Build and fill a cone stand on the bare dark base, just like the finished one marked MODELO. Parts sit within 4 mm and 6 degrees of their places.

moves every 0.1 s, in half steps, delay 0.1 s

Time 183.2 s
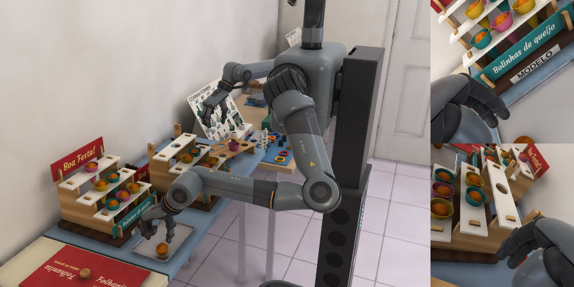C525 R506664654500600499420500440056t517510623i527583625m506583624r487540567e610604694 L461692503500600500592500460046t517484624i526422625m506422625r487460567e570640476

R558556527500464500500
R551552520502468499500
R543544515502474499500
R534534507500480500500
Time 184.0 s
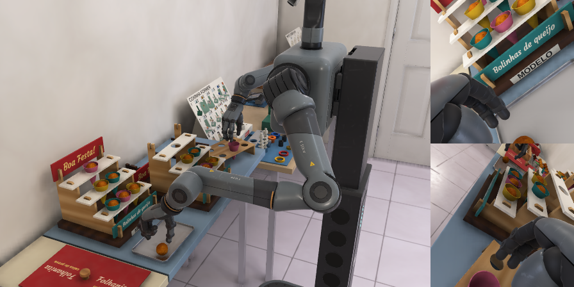C525 R522680660500600500445500417056t517510623i527583625m506583624r487540567e616602693 L461692503500600500592500460046t517484624i526422625m506422625r487460567e570640476

hold
R500510500
R500520500
R501528502
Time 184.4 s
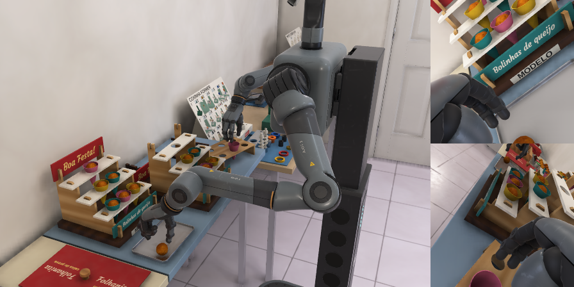C525 R522682660500600500445500417056t517510623i527583625m506583624r487540567e616604693 L461692503500600500592500460046t517484624i526422625m506422625r487460567e570640476

R501530502t500503500i500498500m500498500e491512499
R500526500t500504500r500500499
R498518501t500502500
Rt500503500i500498500m500498500
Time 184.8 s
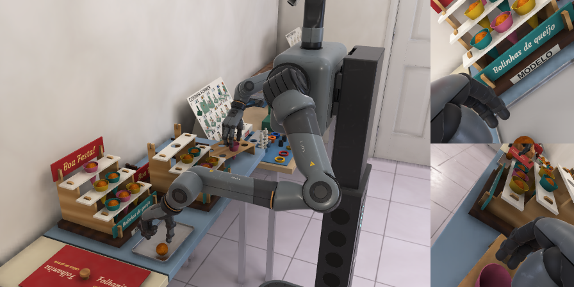C525 R522687661500600500444500417052t517513623i527581625m506581624r487540567e614606692 L461692503500600500592500460046t517484624i526422625m506422625r487460567e570639476

R500502500t500499500i500499500m500499500
Rt500502500i500498500m500498500
Rt500504500i500495500m500495500
hold
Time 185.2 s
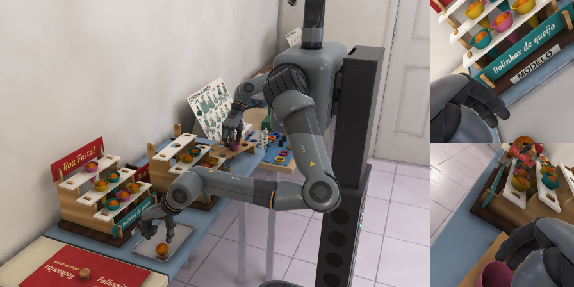C525 R522688661500600500444500417047t517515623i526578625m506578624r487540566e614607692 L461692503500600500592500460046t517484624i526422625m506422625r487460567e570639476

Rt500504500i500496500m500496500
Ri500499500m500500499
Rr500500498
Rt500505500i500498500m500499500r500500497
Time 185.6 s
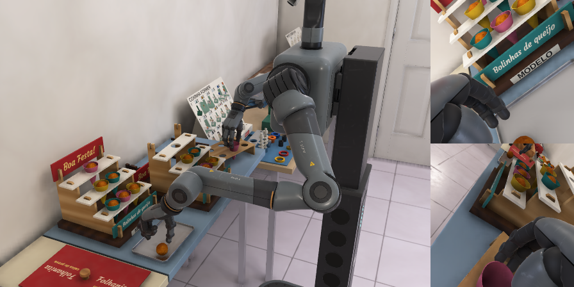C525 R522688661500600500444500417044t517516624i526577625m506577624r487540566e614607692 L461692503500600500592500460046t517484624i526422625m506422625r487460567e570639476

Rm500498500r500500497
Rr500500498
hold
Rt501504499m500498500r500501498
R500498500
R500484500
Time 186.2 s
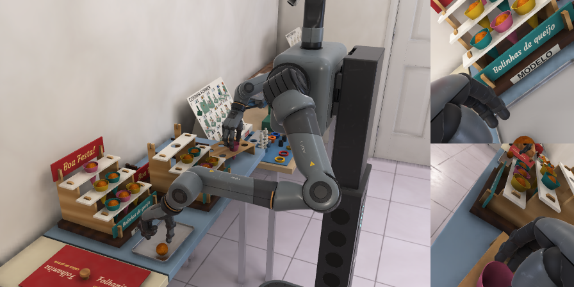C525 R522688661500600500444500417043t517517624i526577625m506577624r487541562e614606692 L461692503500600500592500460046t517484624i526422625m506422625r487460567e570639476

R500470500
R502460499502500499500
R501456497
R497454497
